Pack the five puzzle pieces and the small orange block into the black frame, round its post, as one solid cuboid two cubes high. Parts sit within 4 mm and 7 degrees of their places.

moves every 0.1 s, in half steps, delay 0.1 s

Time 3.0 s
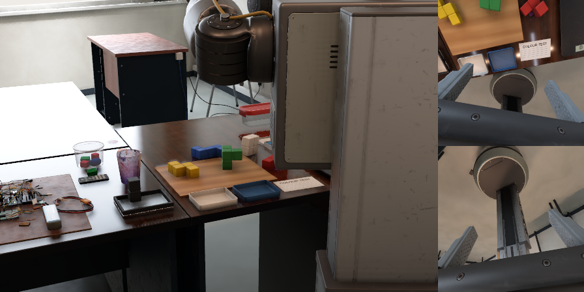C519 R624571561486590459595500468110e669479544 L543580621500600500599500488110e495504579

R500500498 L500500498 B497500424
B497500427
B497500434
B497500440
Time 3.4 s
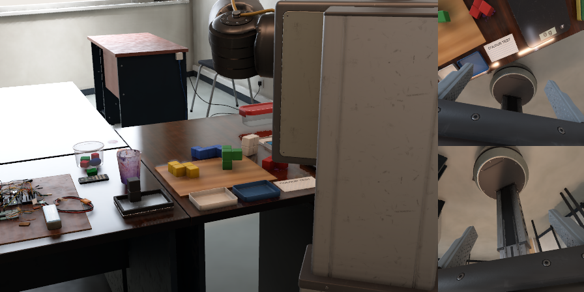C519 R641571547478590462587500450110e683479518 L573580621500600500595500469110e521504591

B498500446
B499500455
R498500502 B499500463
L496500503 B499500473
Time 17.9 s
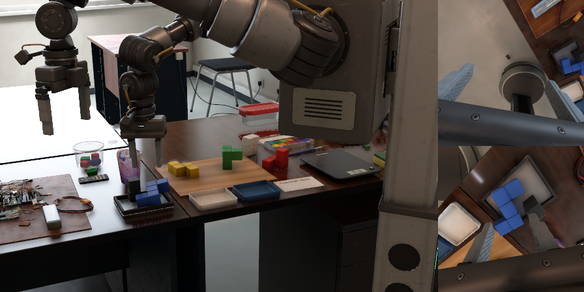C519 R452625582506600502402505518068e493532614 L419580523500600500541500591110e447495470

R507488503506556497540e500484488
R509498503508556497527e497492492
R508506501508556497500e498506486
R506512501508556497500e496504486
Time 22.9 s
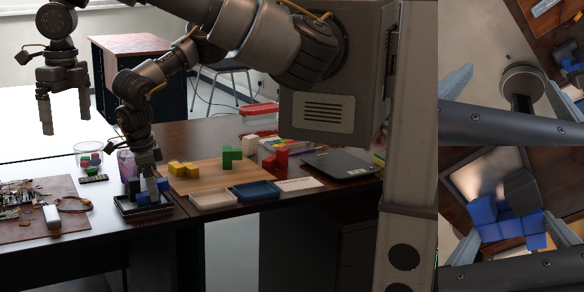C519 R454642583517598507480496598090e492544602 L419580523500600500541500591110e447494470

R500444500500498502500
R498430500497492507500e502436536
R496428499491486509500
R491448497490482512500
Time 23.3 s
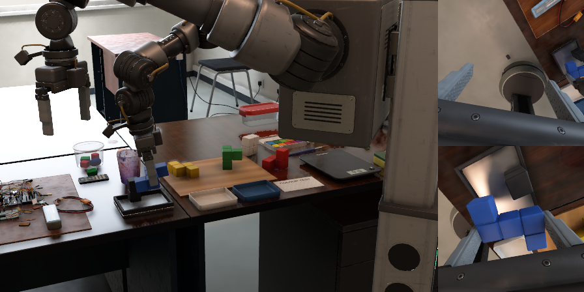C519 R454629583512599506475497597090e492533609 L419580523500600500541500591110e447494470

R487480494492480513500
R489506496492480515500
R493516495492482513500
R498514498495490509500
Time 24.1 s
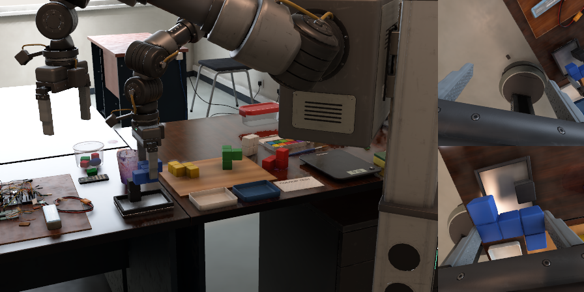C519 R452629582500600500461500592090e494531617 L419580523500600500541500591110e447494470

R500502502
R502508502
R502516502
R500524500
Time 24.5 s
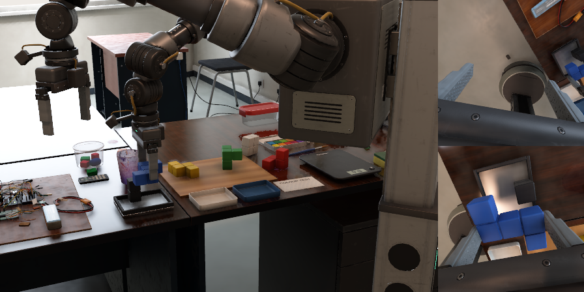C519 R452630582500600500461500592090e494533617 L419580523500600500541500591110e447494470

R500530500
R500532500
R502534500
R500536500
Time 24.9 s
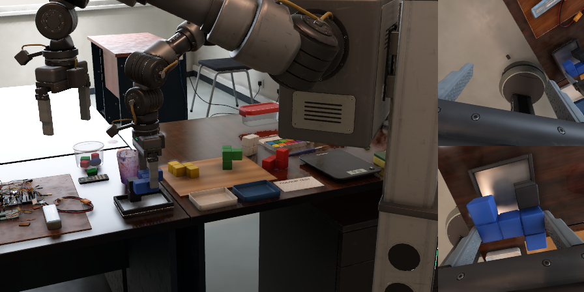C519 R452637582500600500461500592090e493538616 L419580523500600500541500591110e447494470

R500536500
R502536500
R500530498
R500526498
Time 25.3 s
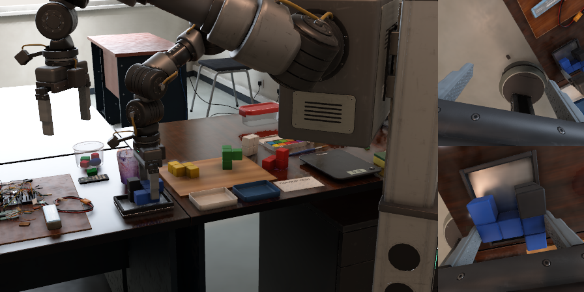C519 R452645582500600500461500592090e493543615 L419580523500600500541500591110e447494470

R500516500
hold
hold
hold
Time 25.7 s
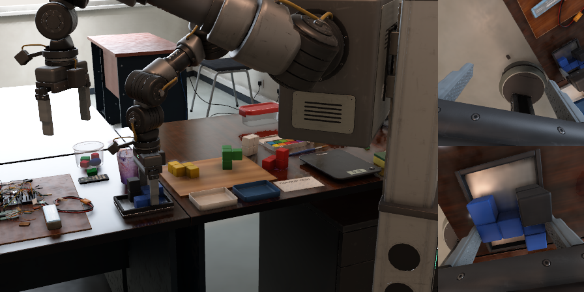C519 R452647582500600500461500592090e493545614 L419580523500600500541500591110e447494470

R502500502500500500514
R502500502500500500509
hold
hold
R500490500
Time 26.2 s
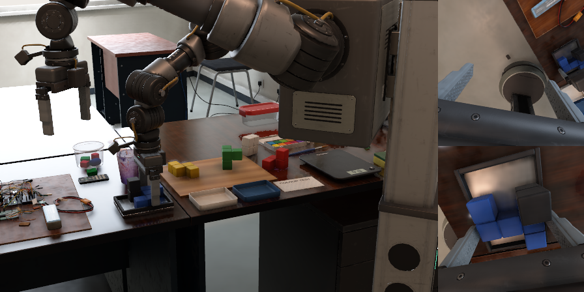C519 R452647582500600500461500592099e493545614 L419580523500600500541500591110e447494470

R500476498e498478502
R500454500e497460507
R500432500
R510420513
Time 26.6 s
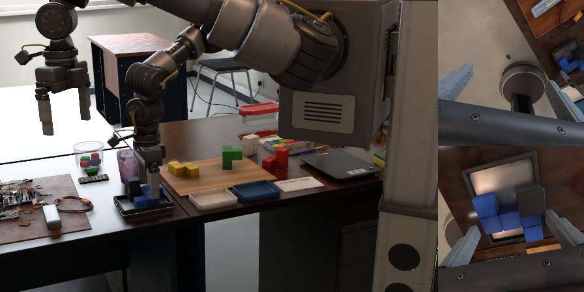C519 R452638582500600500461500592099e493538616 L419580523500600500541500591110e447494470

R526420534
R544436562500502498500
R560460582500508498500e540458597
R567480591500518498496
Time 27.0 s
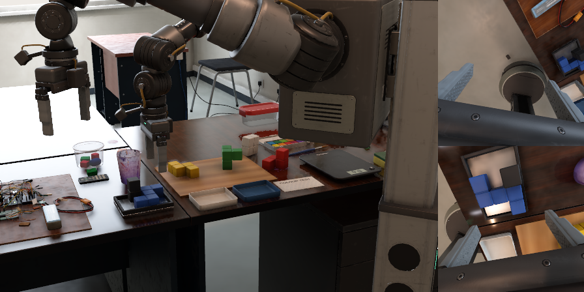C519 R462625596500600500464500593099e499527631 L419580523500600500541500591110e447494470

R570492596500526500500
R570496594500528500495
R570500594500530498500e563494589
R570500596500530498496
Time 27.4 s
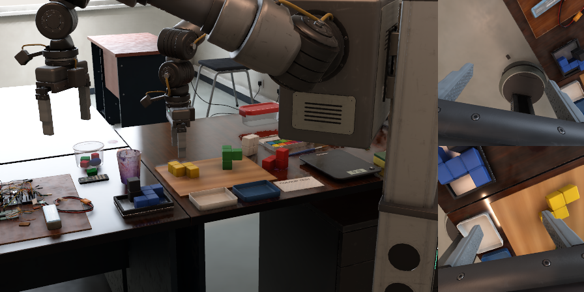C519 R474624613500600500481500598091e511526652 L419580523500600500541500591110e447494470

R570500594500530498500
R569500592500530500496
R569500592500530500500
R570500594500530500500e587496565
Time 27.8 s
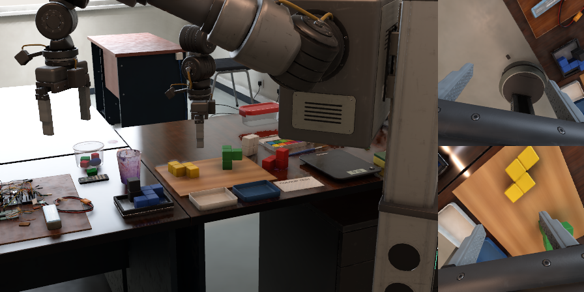C519 R488624632500600500503500600083e528526669 L419580523500600500541500591110e447494470

R570500594500528498500
R569500592500528500500
R567500593500530500500
R570500594500530500500e595500540
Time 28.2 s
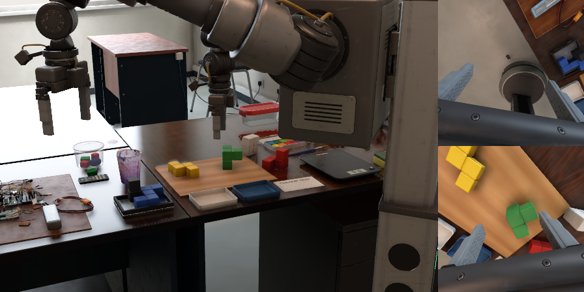C519 R504624654500600500527500596083e548526681 L419580523500600500541500591110e447494470

R567500593500530500500
R569502592502530500500
R569504592502530498500
R562510585500528498500
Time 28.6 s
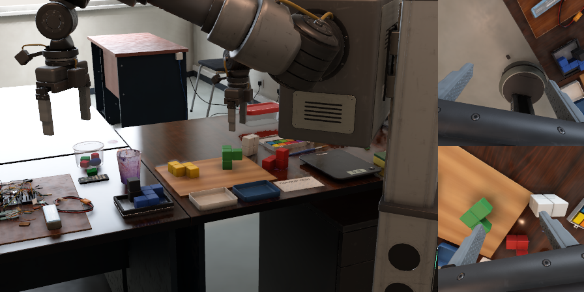C519 R517624671500600500544500590083e568527687 L419580523500600500541500591110e447494470

R552520573500526500500
R538528551502520500500
R520530527502514500500
R506524509500508500500
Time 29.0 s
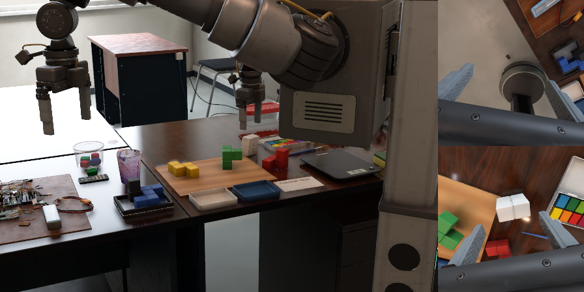C519 R525630682500600500558500582083e577531689 L419580523500600500541500591110e447494470

R500512500500504500500e500514500
hold
hold
hold
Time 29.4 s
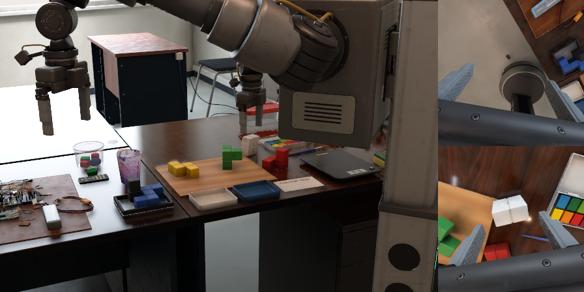C519 R525631682500600500559500581083e578533689 L419580523500600500541500591110e447494470

R498514500496502511500
R496528501491504520500
R500536502493504517500
R500532502
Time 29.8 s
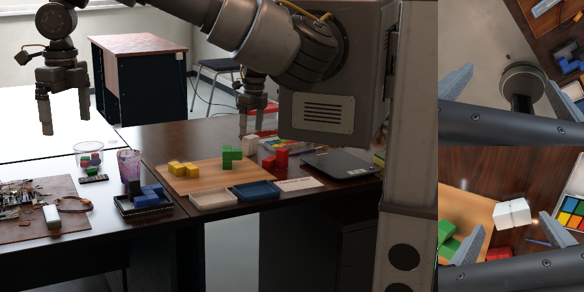C519 R525637682490599496560509580083e583536689 L420580523500600500541500591110e447494470

R500528500
R498524498
R500518498
R500510498
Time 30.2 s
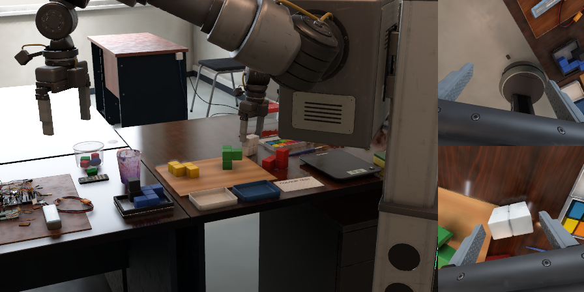C519 R524641682490599496560509580083e582538689 L419580523500600500541500591110e447494470

R502504500
hold
R500500500500500500460
R500500500500500500460
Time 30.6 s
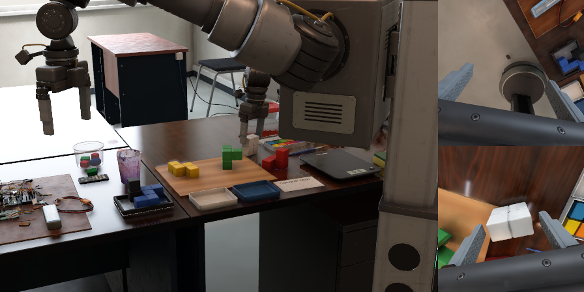C519 R524641682490599496560509580079e582538689 L419580523500600500541500591110e447494470

R500500500500500500460
R500500500500500500460
R500500500500500500490
R500500500500500500490
R500500500500500500490
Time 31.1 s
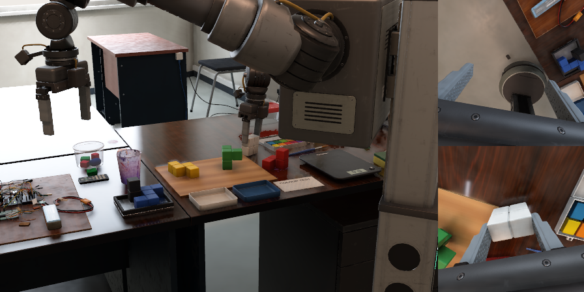C519 R524641682490599496560509580060e582538689 L419580523500600500541500591110e447494470

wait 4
R500484500
R500466498
R497444492502494500500
R491430481502488498500
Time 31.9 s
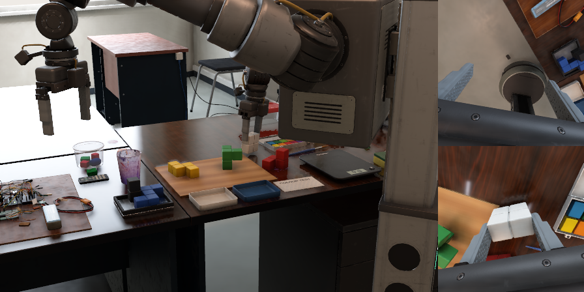C519 R524637682490599496559509580060e584536689 L419580523500600500541500591110e447494470

R476422463502482498500e482462499
R463424445502478498500e463462498
R452436427504476497500e441462495
R446450417504476497500e426468492
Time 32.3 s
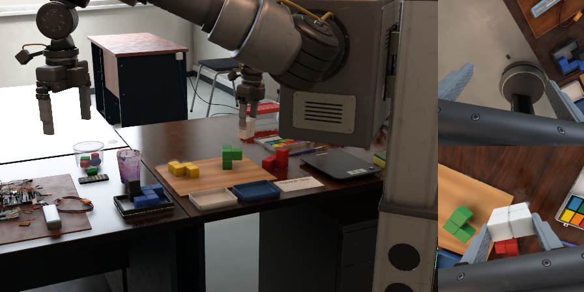C519 R519622674491600496548507587060e578529688 L419580523500600500541500591110e447494470

R441462410504474497500e411468486
R441472406502474498500e404476479
R441480406502474498500e398478472
R441486406502474500500e397482464
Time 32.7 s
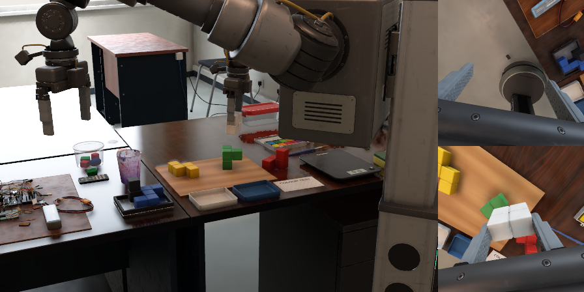C519 R505614653494600498529504595060e558523684 L419580523500600500541500591110e447494470

R440490404502476500500e398486459
R438492404502476500500e395490448
R441496406502474498500e400492445
R440498404502474498500e401496437
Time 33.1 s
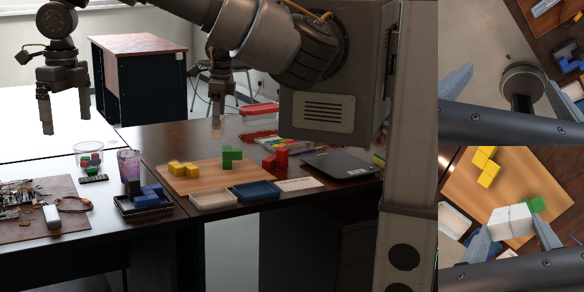C519 R493613633495600498512502599060e536521674 L419580523500600500541500591110e447494470

R441498406502476498500e408494433
R439500406502476500500e411494423
R438500404502474500500e416494418
R440498404502474498500
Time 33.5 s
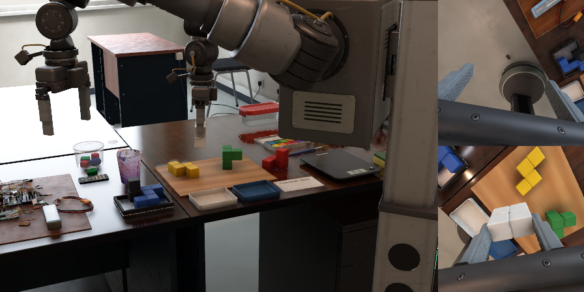C519 R482613616497600499496501600060e517520658 L419580523500600500541500591110e447494470

R441498406500476498500
R441502406500476500500
R441506406502474500500
R443512410502474500500e446506399
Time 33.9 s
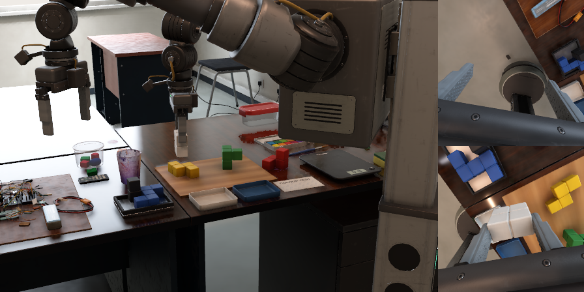C519 R469613596498600499478500598060e503521639 L419580523500600500541500591110e447494470

R454522426500478498500e458514414
R465534445500480500500e469522430
R481538471500486500500
R493534491500490500500
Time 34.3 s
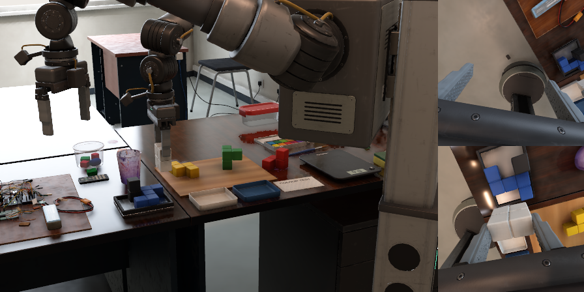C519 R460619581500600500462500593060e496525624 L419580523500600500541500591110e447494470

R500520502
hold
hold
hold
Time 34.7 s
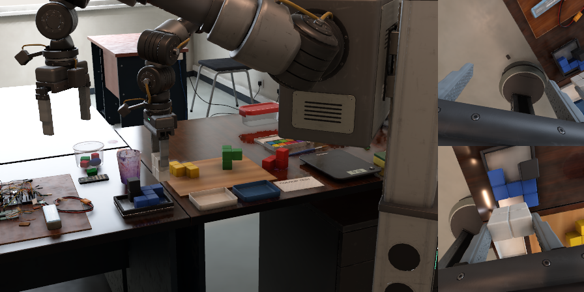C519 R460622582500600500460500592060e496527624 L419580523500600500541500591110e447494470

hold
R500504500
R500510500
R500520500
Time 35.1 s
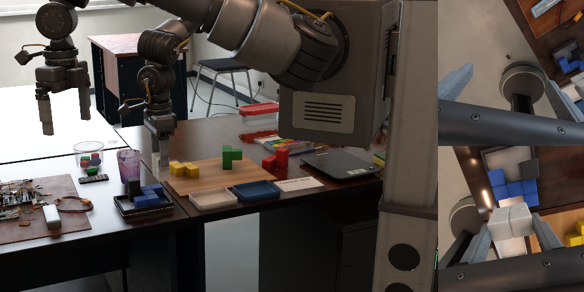C519 R460623582500600500460500592060e496527624 L419580523500600500541500591110e447494470

R500526500
R500532500
R500534500
R500536500
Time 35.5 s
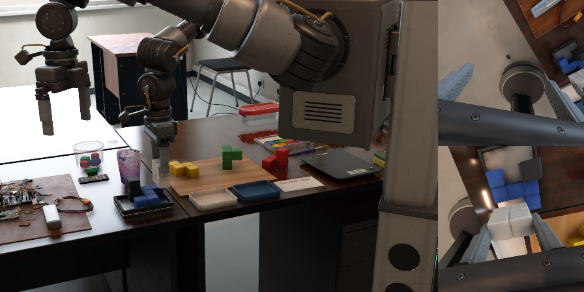C519 R460628582500600500460500592060e495532623 L419580523500600500541500591110e447494470

R500536500
R500536500
R502534500
R500528500
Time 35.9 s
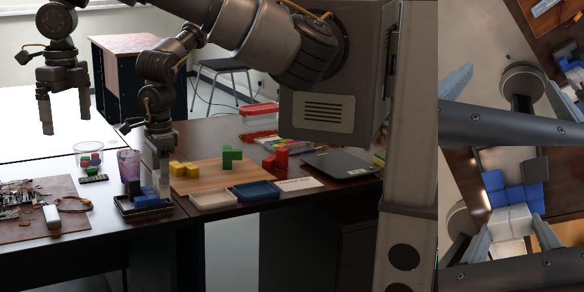C519 R460636581500600500460500592060e495538622 L419580523500600500541500591110e447494470

R500520500
R502512502
hold
hold
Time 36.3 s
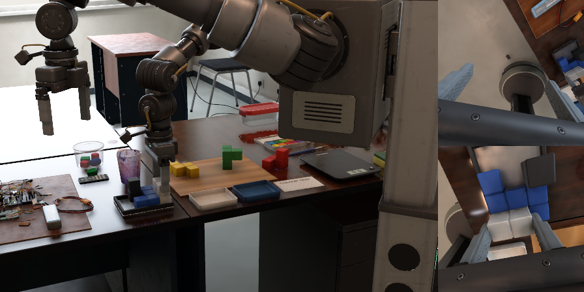C519 R460640582500600500460500592060e495540622 L419580523500600500541500591110e447494470

R502500500500500500514
R502500500500500500509
hold
R500498500
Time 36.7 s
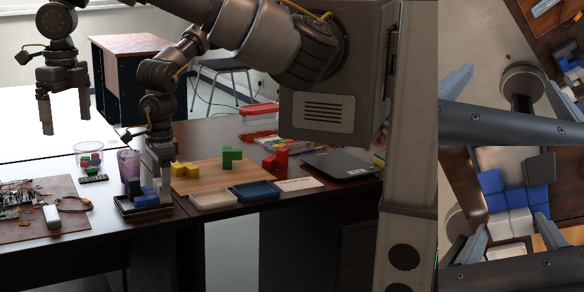C519 R460640582500600500461500592072e495540622 L419580523500600500541500591110e447494470

hold
hold
R500498500
R500484500
R500468502e501470504
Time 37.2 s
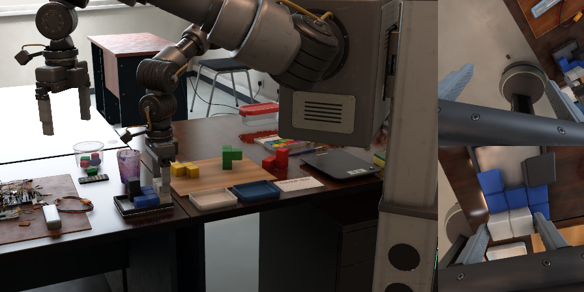C519 R460639582500600500460500592069e495539622 L419580523500600500541500591110e447494470

R506450509
R517440520
R535444543500496500500
R555460568500492500496
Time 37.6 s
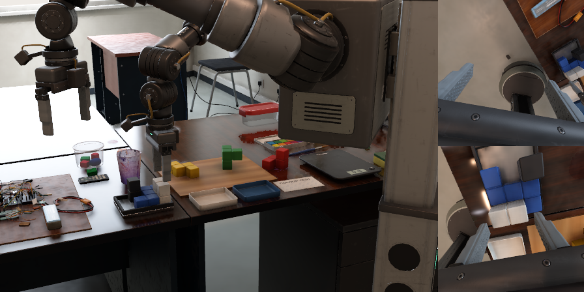C519 R462629584499600500460500592069e497530629 L419580523500600500541500591110e447494470

R568476582500490500500e544470588
R574486585500488498492
R576494583500486498500
R577498579500484498496
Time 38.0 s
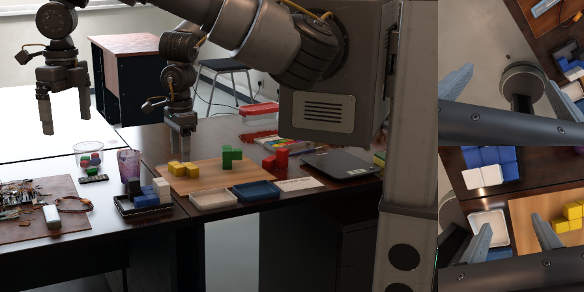C519 R476624601499600500453500588061e508525648 L419580523500600500541500591110e447494470

R581500576500484500500
R583500576500486500495e568490572
R584500572502486500500
R586500571502486498500
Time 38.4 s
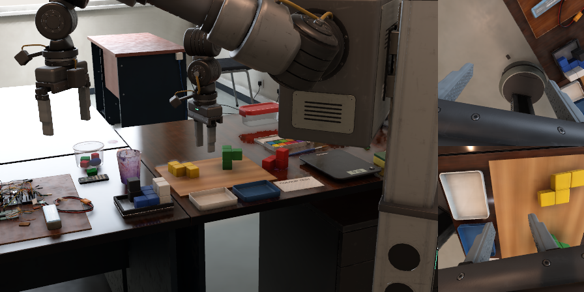C519 R492624617499600500444499583052e522524664 L419580523500600500541500591110e447494470

R590500569500486498500
R589500565500486498500
R591500563500484500500e594496556
R595500560500484500500e601502551
